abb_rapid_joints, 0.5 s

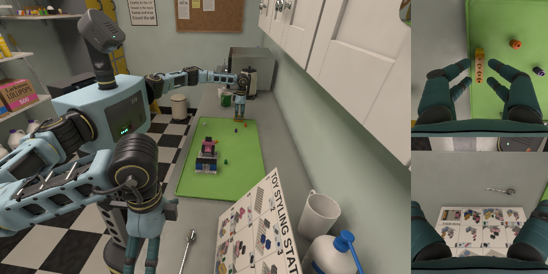R joints 99 67 -80 97 96 -108 -74, 466 -350 223, 0 0 -100, -25 97 0, 112, tips 19 -95 113, 19 94 113, -19 94 113, -19 -94 113. L joints 72 81 -75 63 -91 86 -92, 422 621 59, 0 0 -100, 28 -96 0, 27, tips 19 21 131, 19 -22 131, -19 -22 131, -19 21 131. Torso joints 730. Base. Camera 646 -520 636, -31 77 -55, 93 37 0
T_ROB_R: MoveAbsJ [99.3,66.5,-79.6,96.5,95.9,-108.1,-73.5], vmax, fine, tool0;
T_ROB_R: g_MoveTo 111.7;
T_ROB_R: Set_thumb [18.6,-94.6,112.6];
T_ROB_R: Set_index [18.6,94.2,113.3];
T_ROB_R: Set_middle [-18.6,94.2,113.3];
T_ROB_R: Set_ring [-18.6,-94.2,113.3];
T_ROB_L: MoveAbsJ [71.8,80.6,-75.2,63.3,-91.3,85.9,-91.6], vmax, fine, tool0;
T_ROB_L: g_MoveTo 26.6;
T_ROB_L: Set_thumb [18.5,21.3,131.2];
T_ROB_L: Set_index [18.6,-21.6,131.4];
T_ROB_L: Set_middle [-18.6,-21.5,131.1];
T_ROB_L: Set_ring [-18.6,21.5,131.2];
Set_torso [730.5];
Set_base [0.0,0.0,0.0];

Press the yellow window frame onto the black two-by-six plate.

T_ROB_R: Set_index [18.6,94.5,113.1];
T_ROB_R: Set_middle [-18.6,94.5,113.1];
T_ROB_R: Set_ring [-18.6,-94.5,113.1];
T_ROB_L: MoveAbsJ [70.3,80.4,-75.7,62.9,-90.6,83.9,-91.7], vmax, fine, tool0;
T_ROB_L: Set_index [18.6,-21.2,131.6];
T_ROB_L: Set_middle [-18.6,-21.1,130.7];
T_ROB_L: Set_ring [-18.6,21.0,130.7];
Set_base [-0.1,0.0,0.0];
